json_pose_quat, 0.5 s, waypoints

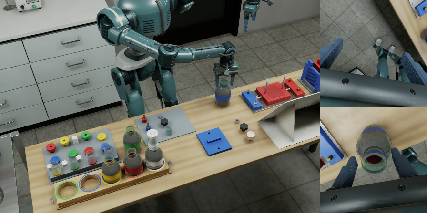R 464 131 939, 0 0 -100, -59 -81 0, 64. L 371 420 1119, 1 0 -100, 29 -96 1, 110. Base. Camera 1334 -1057 2169, -55 47 -69, 68 73 -3
{"right": {"position": [0.464, 0.131, 0.939], "rotation": [0.002, -0.950, 0.311, -0.001], "gripper": 0.064}, "left": {"position": [0.371, 0.420, 1.119], "rotation": [0.002, 0.989, 0.148, 0.004], "gripper": 0.110}, "base": [0.000, 0.000, 0.000]}

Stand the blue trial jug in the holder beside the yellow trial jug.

{"right": {"position": [0.464, 0.131, 0.940], "gripper": 0.032}}
